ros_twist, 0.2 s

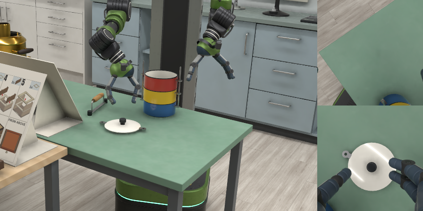R 622 -92 112, 36 16 -92, 40 -92 0, 60, tips 0 -39 146, 12 38 147, -12 38 147. L 539 220 201, 31 17 -93, 48 -88 0, 126, tips 0 88 137, 12 -87 139, -12 -87 138. Base. Camera 2219 285 670, -93 -14 -33, -17 98 5

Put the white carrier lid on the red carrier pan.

right_twist: {linear: {x: 0.004, y: -0.004, z: -0.145}, angular: {x: 0.00, y: 0.00, z: 0.00}}
right_gripper: {position: 0.046}
right_thumb: {thumb_x: 0.000, thumb_y: 0.025, thumb_z: 0.000}
right_index: {index_x: 0.000, index_y: -0.013, index_z: 0.000}
right_middle: {middle_x: 0.000, middle_y: -0.013, middle_z: 0.000}
left_twist: {linear: {x: 0.000, y: 0.000, z: 0.000}, angular: {x: 0.00, y: 0.00, z: 0.00}}
left_gripper: {position: 0.126}
left_thumb: {thumb_x: 0.000, thumb_y: 0.000, thumb_z: 0.000}
left_index: {index_x: 0.000, index_y: 0.000, index_z: 0.000}
left_middle: {middle_x: 0.000, middle_y: 0.000, middle_z: 0.000}
cmd_vel: {linear: {x: 0.000, y: 0.000}, angular: {z: 0.00}}
